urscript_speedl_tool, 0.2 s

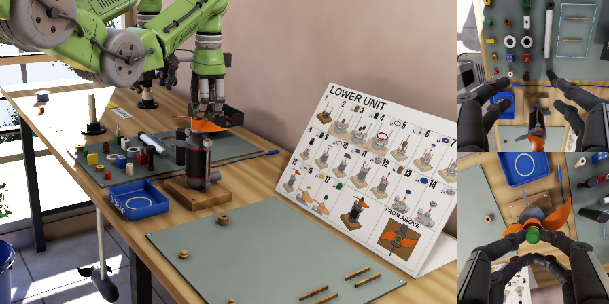R -37 349 1091, -1 100 1, -32 -1 95, 11, tips 19 -13 144, 18 14 145, -18 5 141, -18 -5 141. L -186 331 1248, 0 100 0, 84 0 55, 65, tips 19 41 146, 18 -41 147, -18 -41 147, -18 41 147. Base. Camera 555, 1 38 93, 100 -4 0

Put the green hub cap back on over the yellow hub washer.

speedl(in_tool([0.001, 0.002, -0.013, 0.00, 0.00, 0.00]), a=5) # right
rq_move(255) # right
set_thumb([0.000, 0.000, 0.000]) # right
set_index([0.000, 0.000, 0.000]) # right
set_middle([0.000, 0.000, 0.000]) # right
set_ring([0.000, 0.000, 0.000]) # right
speedl(in_tool([0.000, 0.000, 0.000, 0.00, 0.00, 0.00]), a=5) # left
rq_move(123) # left
set_thumb([0.000, 0.000, 0.000]) # left
set_index([0.000, 0.000, 0.000]) # left
set_middle([0.000, 0.000, 0.000]) # left
set_ring([0.000, 0.000, 0.000]) # left
set_base([0.000, 0.000, 0.00])
